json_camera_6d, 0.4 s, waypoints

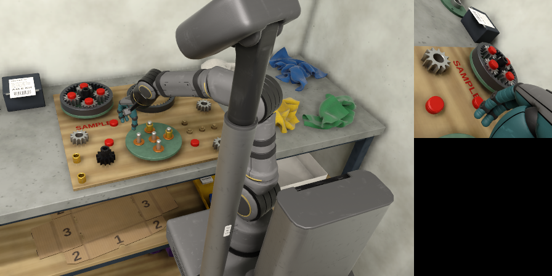R -236 -46 1164, -9 77 63, -66 -53 54, 35, tips 13 15 105, 20 63 105, 5 64 105. Base. Camera 814, 10 -77 -63
{"arm": {"position": [-0.236, -0.046, 1.164], "rotation": [-0.748, 0.365, -0.554, -0.657, -0.526, 0.540], "gripper": 0.035, "thumb": [0.013, 0.015, 0.105], "index": [0.020, 0.063, 0.105], "middle": [0.005, 0.064, 0.105]}, "base": [0.000, 0.000, 0.000]}

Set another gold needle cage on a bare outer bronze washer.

{"arm": {"position": [-0.373, 0.020, 1.093], "rotation": [-0.749, 0.366, -0.553, -0.656, -0.526, 0.541], "gripper": 0.036, "thumb": [0.013, 0.015, 0.105], "index": [0.020, 0.063, 0.105], "middle": [0.005, 0.064, 0.105]}, "base": [0.000, 0.000, 0.000]}
